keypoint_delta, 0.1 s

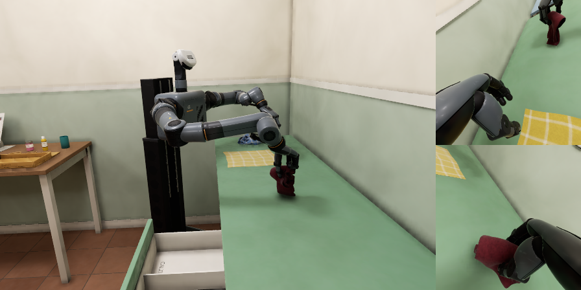R 251 418 1078, 1 100 1, 85 -1 53, 23, tips 16 23 123, 25 63 125, 6 63 125, -13 41 66. L 271 351 1561, 0 100 0, -73 0 68, 44, tips 17 -16 123, 26 -77 124, 6 -77 125, -13 -40 67. Base. Camera 1338, -1 26 97, 100 4 0

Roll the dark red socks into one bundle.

R505533496505500502497500498t500502500i500498499m500500499r500500500 L500500500497500504504500498t500500500i500500500m500500500r500500500 B500500500
